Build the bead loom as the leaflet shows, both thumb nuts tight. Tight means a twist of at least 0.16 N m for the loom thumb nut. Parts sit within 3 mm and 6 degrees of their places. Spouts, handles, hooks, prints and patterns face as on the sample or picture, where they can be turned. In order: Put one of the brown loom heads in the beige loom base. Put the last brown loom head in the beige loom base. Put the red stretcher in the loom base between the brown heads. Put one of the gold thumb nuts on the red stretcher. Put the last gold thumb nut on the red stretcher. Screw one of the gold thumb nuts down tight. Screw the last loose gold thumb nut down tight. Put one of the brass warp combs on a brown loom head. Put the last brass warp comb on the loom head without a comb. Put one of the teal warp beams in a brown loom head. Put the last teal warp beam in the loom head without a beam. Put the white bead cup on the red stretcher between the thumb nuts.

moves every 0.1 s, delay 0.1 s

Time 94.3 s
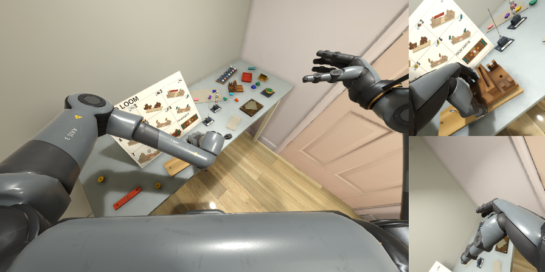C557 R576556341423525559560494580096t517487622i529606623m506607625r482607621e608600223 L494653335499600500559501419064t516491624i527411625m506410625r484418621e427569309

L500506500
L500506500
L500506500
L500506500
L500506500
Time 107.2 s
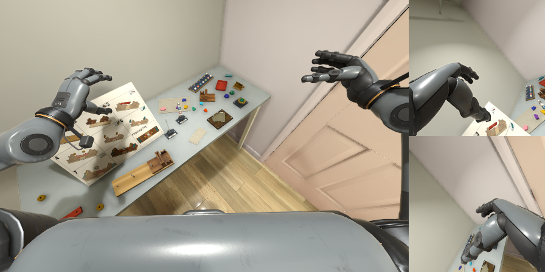C557 R575557342423525559559494580096t517487622i529606623m506607625r482607621e608600226 L421574337510564576490577437084t517504623i528404625m506402625r483403621e381532207

B500500578
B500500575
B500500571
L501500500 B500500568
B500500564
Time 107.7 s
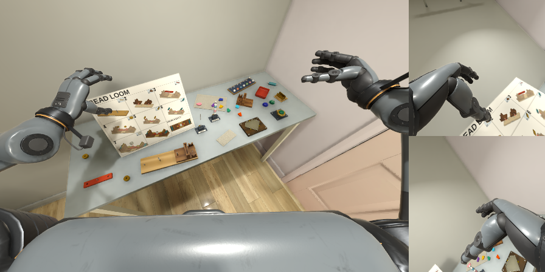C557 R575557342423525559560494580096t517487622i529606623m506607625r482607621e608600226 L421574337510564576490577437084t517504623i528404625m506402625r483403621e381531208

R501500499 B500500560
B500500555
B500500551
B500500546
B500500541
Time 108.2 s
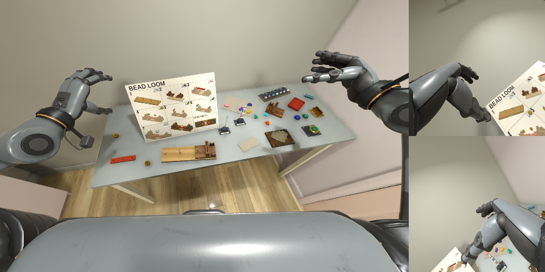C557 R575557341423525559560494580096t517487622i529606623m506607625r482607621e608600225 L421574338510564576490577437084t517504623i528404625m506402625r483403621e381531209

B500500536
R501499500 L501500500 B500500531
B500500525
B500500518
L501500500500501500500 B500500513
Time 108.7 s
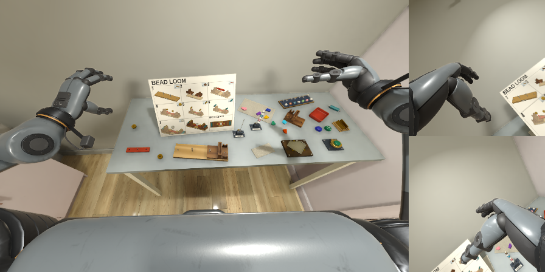C557 R576556341423525559560494580096t517487622i529606623m506607625r482607621e608600223 L421574338510564576490577437084t517504623i528404625m506402625r483403621e381531210

R501500499 L501500501 B500500508
hold
hold
hold
hold
R500498501500500503500
